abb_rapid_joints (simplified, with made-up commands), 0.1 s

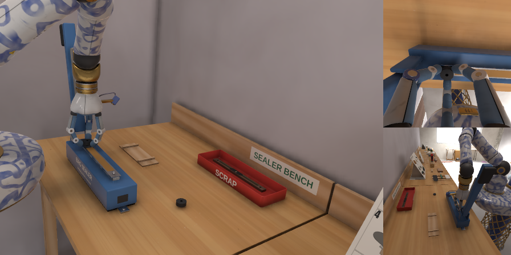R joints 39 49 72 132 -65 52 -166, 373 114 90, 0 0 -100, -44 -90 0, 25, tips 0 -21 147, 17 10 147, -18 11 147. Torso joints 575. Base. Camera 57 -813 490, 57 75 -33, 81 -57 9
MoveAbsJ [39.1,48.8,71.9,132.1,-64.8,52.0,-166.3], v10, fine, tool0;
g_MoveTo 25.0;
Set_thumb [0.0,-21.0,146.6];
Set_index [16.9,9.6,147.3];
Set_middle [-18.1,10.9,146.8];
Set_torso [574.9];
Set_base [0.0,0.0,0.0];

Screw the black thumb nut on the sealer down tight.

MoveAbsJ [38.8,48.3,71.4,132.1,-64.4,51.4,-163.5], v20, fine, tool0;
g_MoveTo 9.1;
Set_thumb [0.0,-18.7,146.3];
Set_index [13.9,8.1,145.3];
Set_middle [-16.5,9.0,146.5];
Set_base [-0.2,0.2,0.0];
